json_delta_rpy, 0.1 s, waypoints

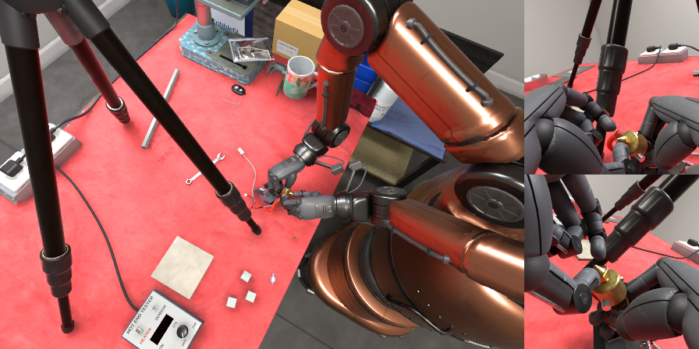R 121 -476 814, 59 19 -79, 61 -74 28, 0, tips 12 45 101, 17 32 101, 4 29 97, -8 37 47. L 119 -453 861, -16 -68 -72, -80 52 -31, 7, tips 15 -25 90, 15 -53 92, 5 -36 62, -8 -34 56. Camera 358 -435 1466, -38 -15 -91, -49 87 6

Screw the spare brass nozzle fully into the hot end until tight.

{"right": {"position": {"x": -0.3, "y": -0.7, "z": 0.6}, "rotation": {"roll": 0.8, "pitch": -0.2, "yaw": 0.0}, "thumb": {"thumb_x": 7.3, "thumb_y": 20.4, "thumb_z": -12.3}, "index": {"index_x": -8.0, "index_y": -17.0, "index_z": -13.0}, "middle": {"middle_x": 0.1, "middle_y": -3.1, "middle_z": -1.9}, "ring": {"ring_x": 0.0, "ring_y": -0.6, "ring_z": -0.1}}, "left": {"position": {"x": -1.6, "y": 1.6, "z": -1.9}, "rotation": {"roll": 17.3, "pitch": 27.3, "yaw": 38.3}, "grip": 0.10, "thumb": {"thumb_x": 0.2, "thumb_y": 0.2, "thumb_z": 0.4}, "index": {"index_x": -0.4, "index_y": -0.7, "index_z": 0.0}, "middle": {"middle_x": 0.0, "middle_y": -0.4, "middle_z": -0.1}, "ring": {"ring_x": 0.0, "ring_y": 0.1, "ring_z": -0.9}}}
